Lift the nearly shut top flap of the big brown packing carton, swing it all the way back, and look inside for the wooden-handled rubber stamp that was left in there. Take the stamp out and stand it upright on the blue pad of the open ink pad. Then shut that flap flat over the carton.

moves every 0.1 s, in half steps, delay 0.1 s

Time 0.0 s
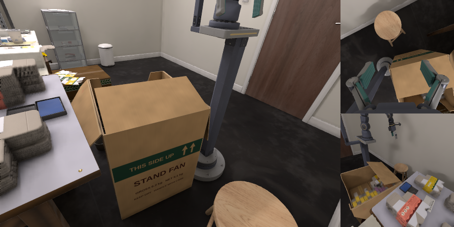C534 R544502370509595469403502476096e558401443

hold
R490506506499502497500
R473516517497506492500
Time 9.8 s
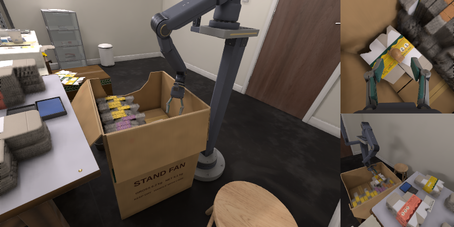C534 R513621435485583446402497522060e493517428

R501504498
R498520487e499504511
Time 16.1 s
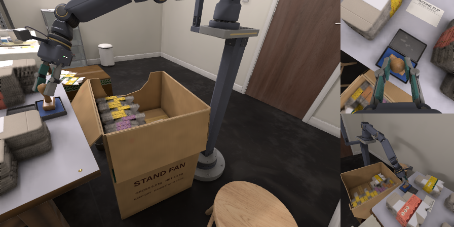C534 R408558362474581447406492534029e490488416

R500502500501500498523
hold
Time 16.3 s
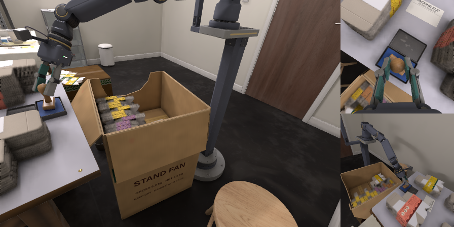C534 R408558362475581447406493534029e490489417

hold
hold
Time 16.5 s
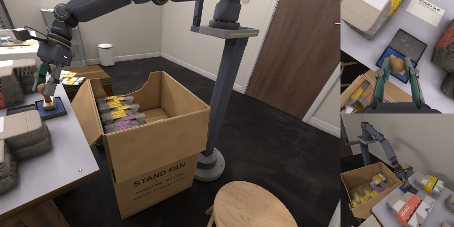C534 R408558362475581447406493534029e490489417

hold
hold
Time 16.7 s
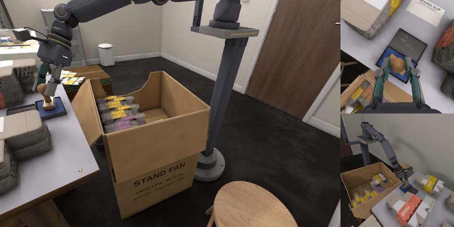C534 R408558363475581447406493534035e490489417

R500500500
hold
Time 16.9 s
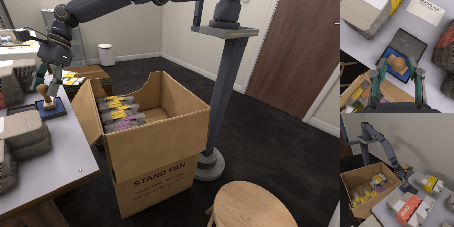C534 R408558363475581447406493534052e490489417

hold
hold
R502478513503500504540
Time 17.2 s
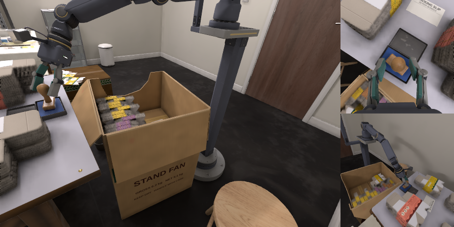C534 R408558363475581447406493534052e490489417

R509456522508498506540
R524446524512498511540
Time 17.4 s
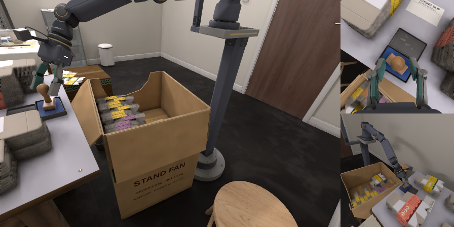C534 R408556364474581448406491534052e490485416

R536450521517500515540e545388453
R550464508524498519540
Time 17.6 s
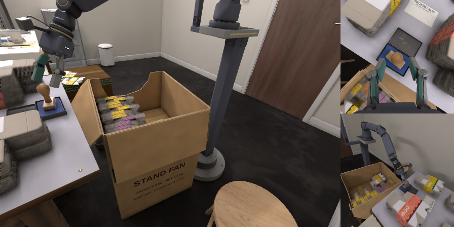C534 R410550366471582451406486533052e492472412

R558484496526498523539
R565504484527496525500
